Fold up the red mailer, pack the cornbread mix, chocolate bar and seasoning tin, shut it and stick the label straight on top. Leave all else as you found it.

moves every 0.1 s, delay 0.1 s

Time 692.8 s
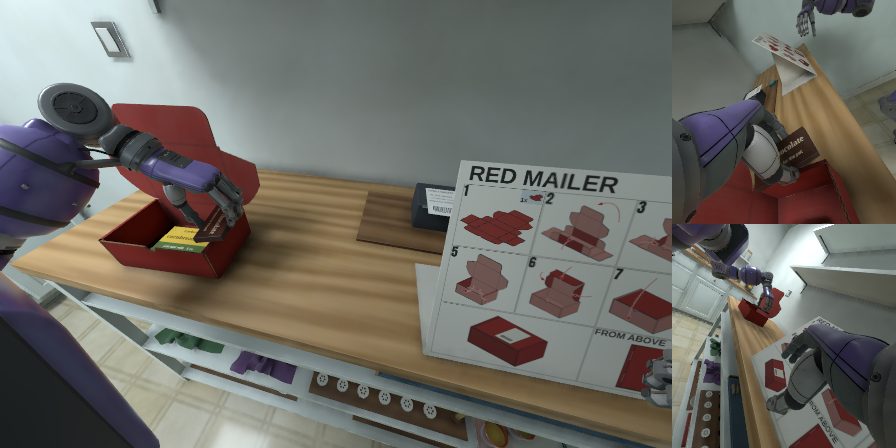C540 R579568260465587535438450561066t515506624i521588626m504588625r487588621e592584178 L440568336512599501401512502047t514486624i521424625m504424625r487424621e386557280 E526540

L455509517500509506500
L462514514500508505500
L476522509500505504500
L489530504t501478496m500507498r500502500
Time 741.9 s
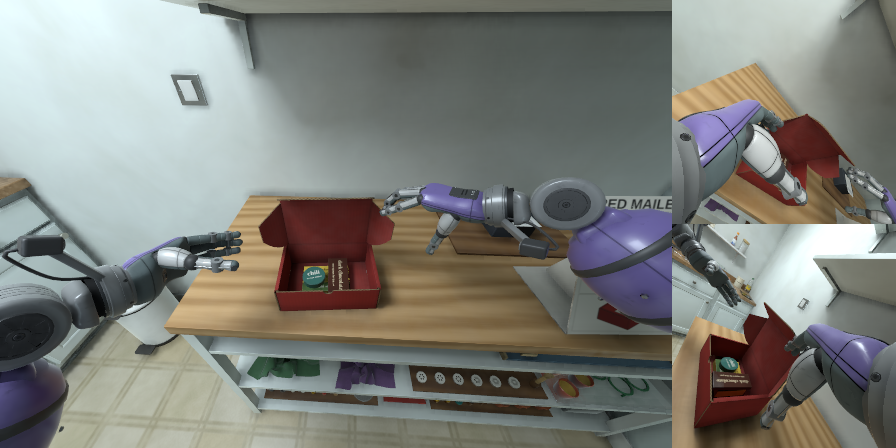C539 R535574338461588526427453549096t515488623i521606624m504606625r487607621e612566257 L455570320594518530535467412096t515512623i521394624m504393625r488393622e406599224 E497539

R507499509491500508500t500505502i500497501m500497501r500496500 L493504515511511505500t500497501i500503501m500503500r500503500
R508498512489500510500t500502501i500498501r500498500 L491505518513513507500m500503500
R508499512488499510500t500507502r500497500 L491504518513512507500
R508499511488499510500t500511502i500496501m500497500r500498500 L491504518513512507500t500495501r500502500
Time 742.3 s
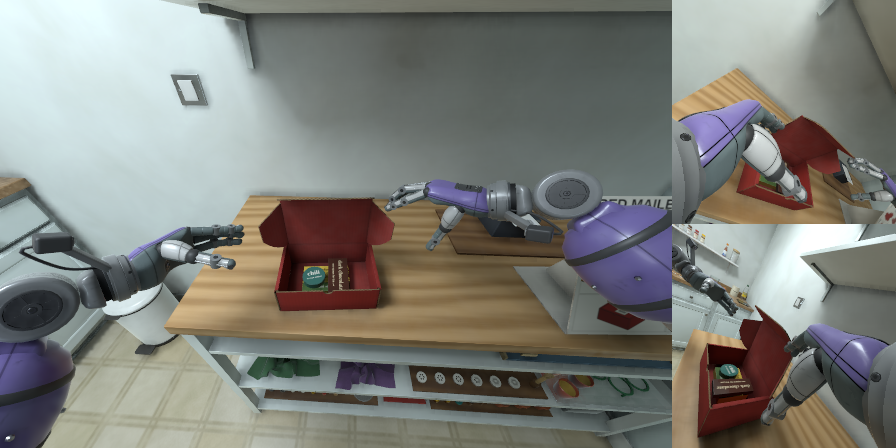C539 R538573341451586515432451555096t515490624i521604625m504604626r487604621e610567259 L452571325596522519523483404096t515510624i521400626m504396625r488396622e404597228 E497539

R508499511489500510500t500504500i500496500m500496499r500496500 L491504518513513507500t500491502i500501500m500501500r500503500
R508499511489500510500i500497500 L492504517513513507500t500499500i500499499m500499500
R508499511489500510500t500498500i500503499m500501500r500497500 L492504517513512507500t500495501i500499500m500502500r500503500
R508500511489500510500t500498500i500506498m500498500r500498500 L492504517513512507500t500502499i500494498r500501500
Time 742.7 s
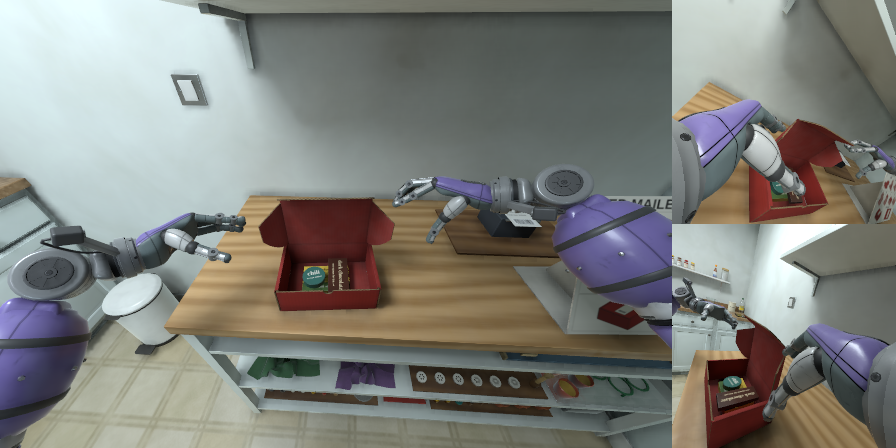C539 R541572345438579501439451562087t515495624i521596627m504600625r487600621e607570264 L449573332596529505504503400089t515504625i521404627m504396625r488399622e402595237 E497539

R508500511489500510500t500501500i500504498m500496500r500496500 L492504517513512507500t500499500i500497499m500505500r500503500
R507500511488499510500i500502499m500495500r500497500 L492504518513512507500i500499499m500505500
R507500511488499510500t500501499i500499498m500495500r500496500 L492505518513513508500t500498500i500499499m500505500r500504500
R505501510489500510500t500503499i500498498 L492504517513513508500
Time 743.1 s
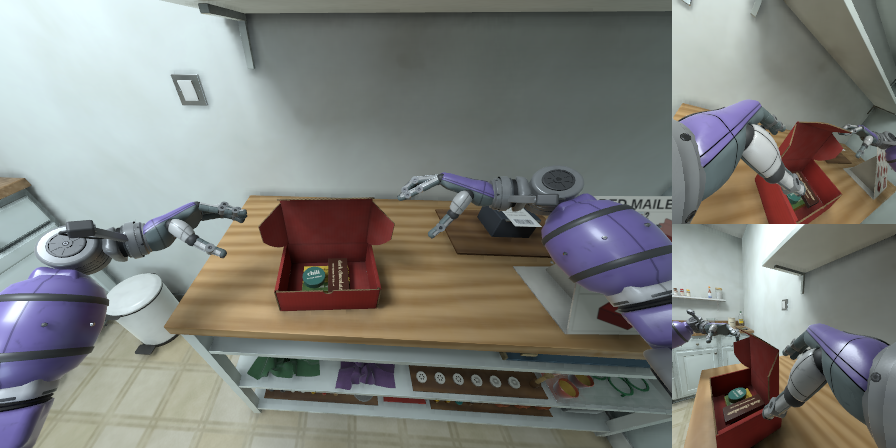C539 R543572349427567488445454570084t515497625i520596627m504597625r487596621e602571269 L445575340592538494485521403086t515504625i521404627m504402625r488402622e404592249 E497539

R504502510489500509500t500503500i500505498m500499500 L493504517513512507500t500497500i500499498m500503500r500503500
R501503509490500506500t500511501i500501500m500495500r500497500 L494504516513512507500t500499500i500495499m500501500
R498503509492500504500t500504500i500496500r500496500 L495503516513512507500t500494501i500497499m500502500
R496505509493500502500t500504500i500495500r500496500 L498503516509510506500t500498500i500499499m500503500r500503500
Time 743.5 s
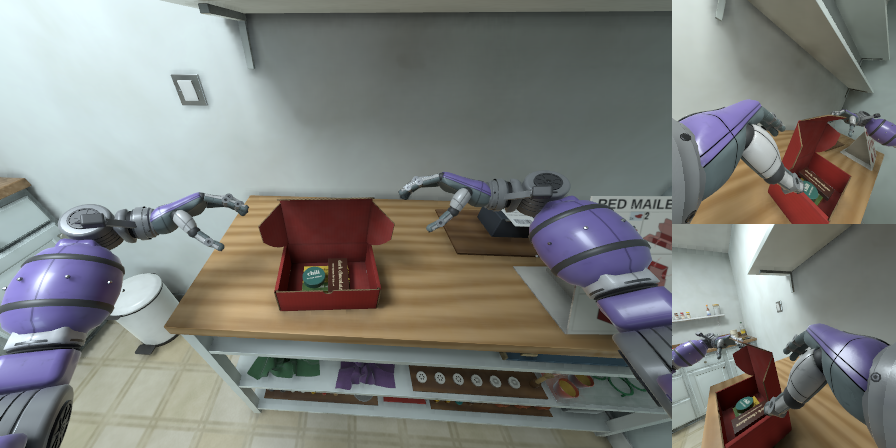C539 R544572353420556478451459577077t515503625i521598626m504592625r488593621e598572274 L442577346586549486465537414083t515501625i521402626m504405625r488405622e406586263 E497539

R494506509494500500500t500502499i501495499m500496500r500495500 L503503515504508505500t500498499i500506499m500505500r500504500
R492507508494500499500i501496500 L507503513499504503500i500509499m500505500r500504500
R491507507494500499500t500504500i500495500m500496500r500495500 L509502511495501501500t500498499i500510499m500505500r500504500
R490508507494500500500i500494500m500497500r500497500 L512502510492500500500t500495500i500504500m500505500r500504500
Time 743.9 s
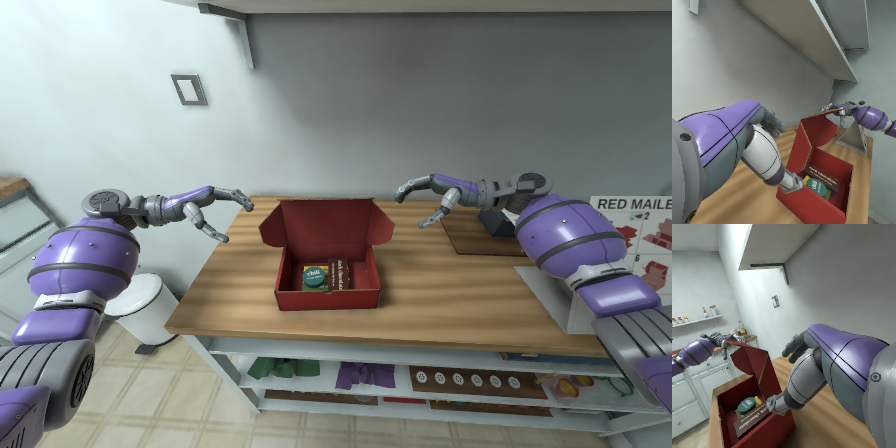C539 R541575356420553473451466580067t515506624i521590625m504588625r488588621e594571278 L444579352582554479455538419074t515498624i521409625m504410625r488409622e409579274 E497539

R490508508494501500500t500505500i500498500m500499500r500496500 L514502511492499500500t500494500i500505500m500505500r500504500
R490508508494501499500t500510500i500495500m500498500 L515502511492499500500t500494500i500504500m500505500r499505500
R491507508494500499500t500504500i500496500m500495500r500496500 L515502511492500500500t500495500i500505500m500505500r499505500
R490508507494500500500t500502500i500495500 L514502511492500500500t500495500i500505500m500505500r500505500
